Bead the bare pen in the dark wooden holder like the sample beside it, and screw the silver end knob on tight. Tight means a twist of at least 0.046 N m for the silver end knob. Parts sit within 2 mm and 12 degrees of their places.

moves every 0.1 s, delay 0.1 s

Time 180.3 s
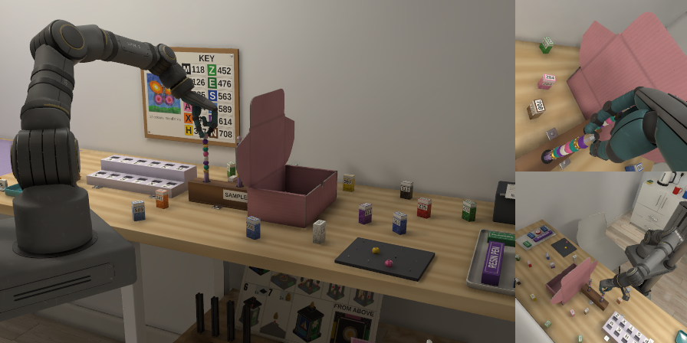C516 R465576612500600500600500494000t505531604i522544605m505537559e400517543

Rt508505499i497495497
Ri497494497
Rt508507498i496494497
Rt508507497
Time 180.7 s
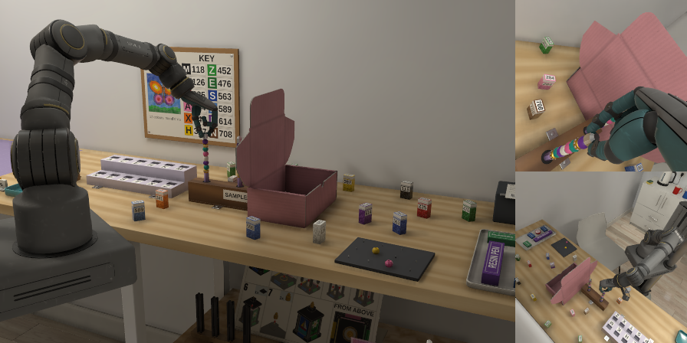C516 R466576612500600500600500494000t507529604i519546605m505537559e400517543

Rt509508497i497493497
Ri498492497
hold
Rt502500500i498501500
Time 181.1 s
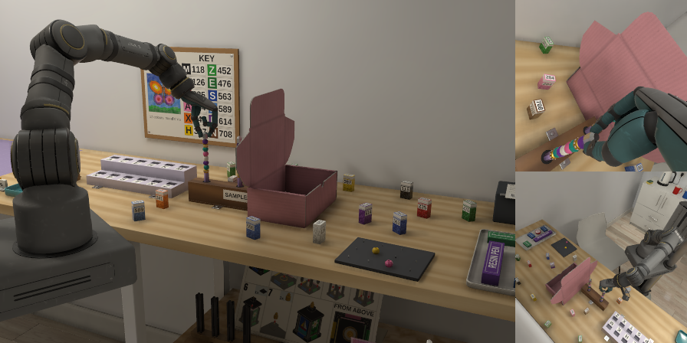C516 R466576612500600500600500494003t513527604i514548605m505537559e400517543

Rt502497500i499504500
Rt501495500i499505500
Rt499496500i502504500
Rt493499500i506501500
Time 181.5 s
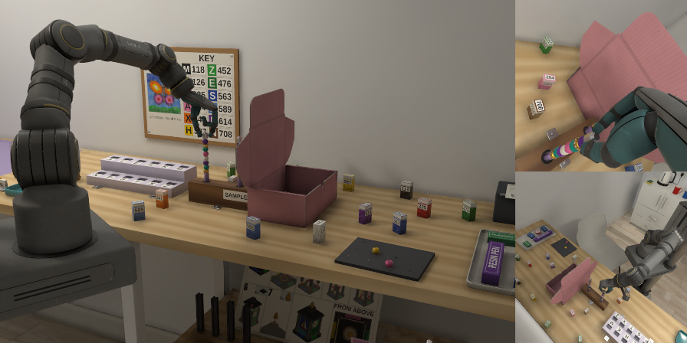C516 R466576612500600500600500494009t514523605i513552605m505537559e400517543

Rt489503500i510497500
Rt489506500i510495500
Rt494507499i505494499
Rt501508499i499492498
